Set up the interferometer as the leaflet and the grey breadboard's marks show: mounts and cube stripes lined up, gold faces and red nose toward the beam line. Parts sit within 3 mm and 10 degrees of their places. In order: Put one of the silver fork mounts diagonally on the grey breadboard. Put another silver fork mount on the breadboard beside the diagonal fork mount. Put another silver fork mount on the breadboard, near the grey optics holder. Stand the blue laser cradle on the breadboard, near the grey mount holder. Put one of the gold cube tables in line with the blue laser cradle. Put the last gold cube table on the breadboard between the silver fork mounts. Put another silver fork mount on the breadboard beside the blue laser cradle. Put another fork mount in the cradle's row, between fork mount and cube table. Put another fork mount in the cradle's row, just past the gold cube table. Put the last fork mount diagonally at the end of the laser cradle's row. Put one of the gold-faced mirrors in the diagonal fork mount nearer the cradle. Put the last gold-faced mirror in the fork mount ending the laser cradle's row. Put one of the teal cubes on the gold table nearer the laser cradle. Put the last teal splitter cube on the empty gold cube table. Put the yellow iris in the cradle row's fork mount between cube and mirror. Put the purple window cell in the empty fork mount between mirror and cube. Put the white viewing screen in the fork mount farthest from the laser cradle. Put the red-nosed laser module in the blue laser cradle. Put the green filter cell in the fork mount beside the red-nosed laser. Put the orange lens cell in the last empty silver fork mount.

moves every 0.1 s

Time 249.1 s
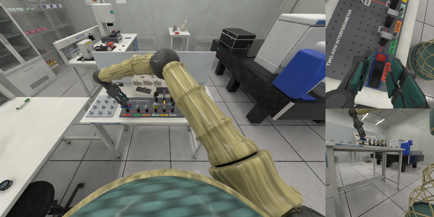C545 R424635407544590500501499400038e501542358

R515466501e521473500
R527472501500500502500e532473504
R541484503500500503500e546476508
R551494503499500504500e555479509
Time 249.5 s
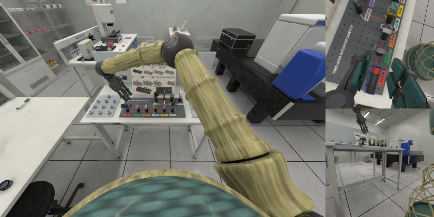C545 R435624408541591501502500400041e514531359

R556499504499500504500e559482508
R556499503500501503500e558486506
R555500503500501503500e557489504
R555500503499500504500e557489501
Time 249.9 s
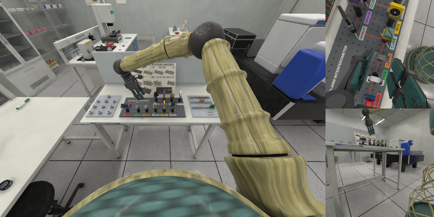C545 R459623409536593501501500400041e539524362

R557500504499500504500e558491499
R557500503499500504500e557493496
R555500503499500504500e555495494
R555499503500500503500e555496492
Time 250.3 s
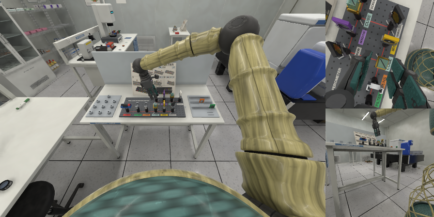C545 R483623411530595500502500400041e565520360

R555500503500500503500e554498490
R556500503499500504500e554500488
R556500503499500504500e553501486
R555499503500500503500e552502484
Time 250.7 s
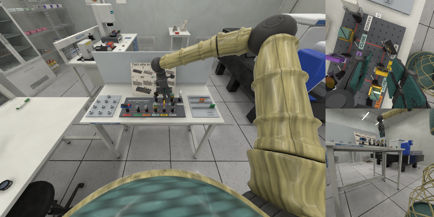C545 R505623412525597500502500400041e588520355

R556500503500500503500e551504482
R555500503500500504500e550506480
R555500504500500504500e549507479
R555500503499500503500e546509478
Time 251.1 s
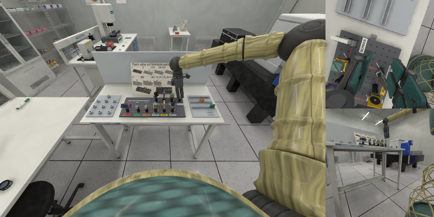C545 R529623414519598501502500400041e611522347

R555500503499500503500e544510477
R555500503500500503500e543511475
R555499504500500503500e541511474
R555500503500499504500e538512474
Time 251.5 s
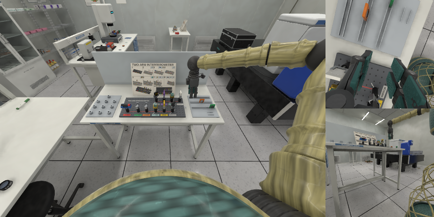C545 R556624416513599500502500400041e630527336

R555500503500499504500e537514473
R555499503500500503500e534514473
R555499503500500503500e530514474
R553500503500500503500e528515475
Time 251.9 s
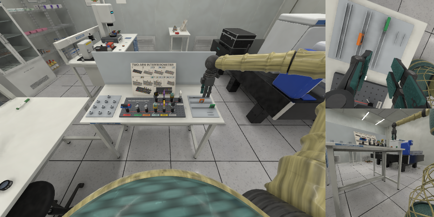C545 R580624417507600500503500400041e645533324

R552504503500500503500e525516477
R547509503500500503500e520516482
R534521502500500503500e514517489
R521533502500500502500e508516496
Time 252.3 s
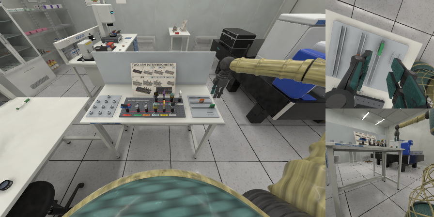C545 R599627419502600500503500400041e654541316

R510540501500500501500e503515502
R502539500500500501500e500513505
R499529499
R499518499
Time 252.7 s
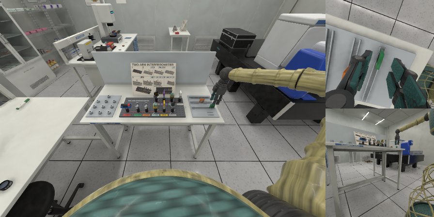C545 R603644419500600499503499400041e654546318

R498507499
hold
R499499500
hold
hold
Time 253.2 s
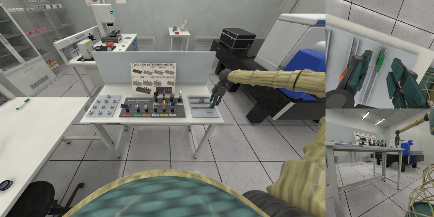C545 R603647419500600499503499400041e654547318

hold
R498498500
hold
hold
hold
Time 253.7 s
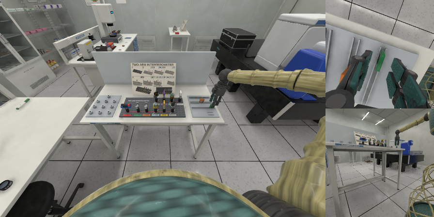C545 R603646419500600500503500400041e654546318

R499503499500501500500
R499507498500502500500
R499514499
R500518499500501500500
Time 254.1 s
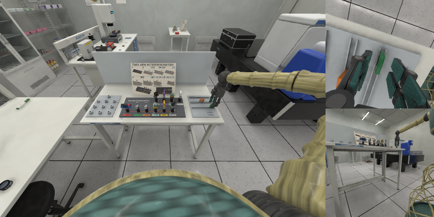C545 R603650419500600500502500400041e654547319

R500516499
R500511499e501507501
hold
hold
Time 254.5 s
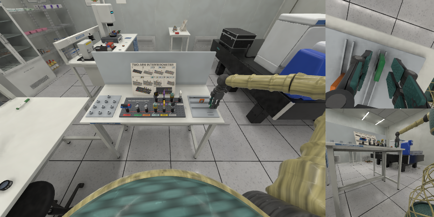C545 R603655418500600499501499400041e653550320

R499499500
R499500500501500500460
hold
hold
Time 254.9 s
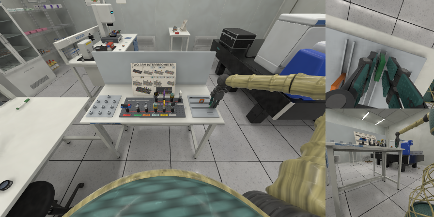C545 R603655418500600500501500400010e654550320

hold
hold
hold
R499496500
R499490500
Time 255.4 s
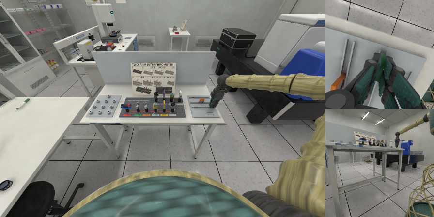C545 R603655418500600500501500400008e654549320

R499480499
R499467499500499500500
R499456500499495500500e503487491
R498449500499491499500e503488491
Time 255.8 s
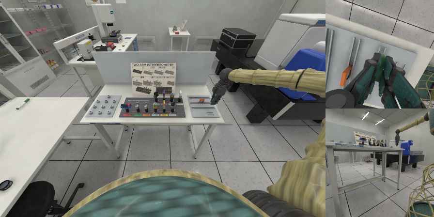C545 R603642418499600500504500400008e655545317

R492451499500489499500
R482459498500488500500
R469471498499487500500
R455484497499487500500e485489516
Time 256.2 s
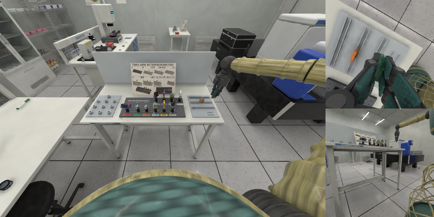C545 R596624418500600500522500402008e653539316

R446494497500486500500e482491520
R444498496500485500500e479491522
R444497496500485500500e478492522
R444497496500486500500e476490522
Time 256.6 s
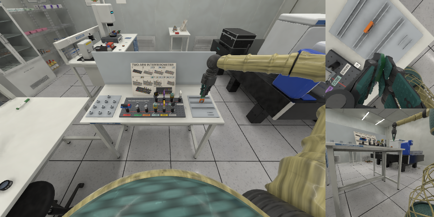C545 R572623416500600500542500409008e645535325

R443498496500486501500e474491523
R444498496500486501500e473492523
R444497496500485500500e471494524
R444497496500485500500
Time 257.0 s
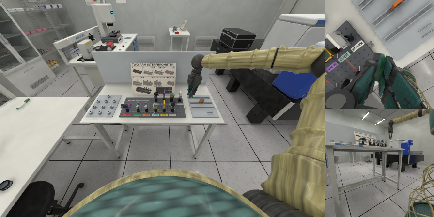C545 R548622415501600500561500421008e632531335

R444498495500485501500
R444497496500485501500e467495522
R444497496500486501500e466498522
R444498496500486500500e464498522
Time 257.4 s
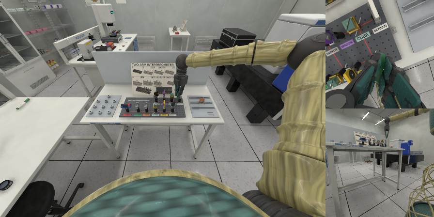C545 R524621413500600499577500436008e617528345

R444498496500485500500e462497521
R444498496500485501500e461498520
R444498496501486501500e461500518
R444497496501486501500e459500517
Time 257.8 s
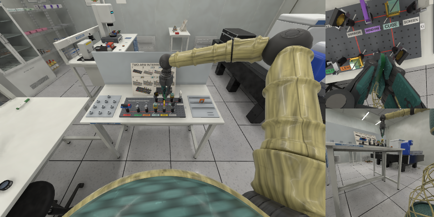C545 R500620411500600500589500455008e600528354

R445498496500485500500e458501516
R445498496500485500500e457502515
R445498496500486500500e456503514
R444497496500486501500e456504512
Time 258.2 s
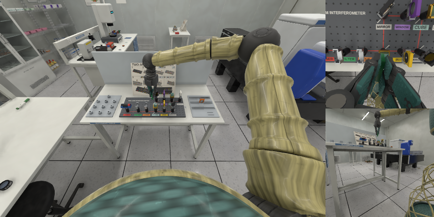C545 R476619410501600499597499475008e581528361

R444499496501485501500e455506511
R445499496501486500500e455507509
R452503496501488500500e459507507
R462511497500491501500e467510506
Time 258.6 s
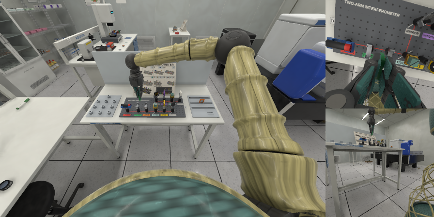C545 R453619408501600500600499495008e561531365

R477518499500494501500e479512505
R490521500e490512504
R497519500e497510503
R500515499e499507502
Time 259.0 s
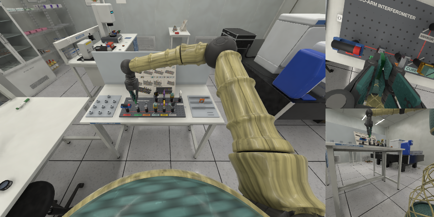C545 R446627407500600499600500501008e554536367

R500511499e499506502
R500506500
R500503500
hold
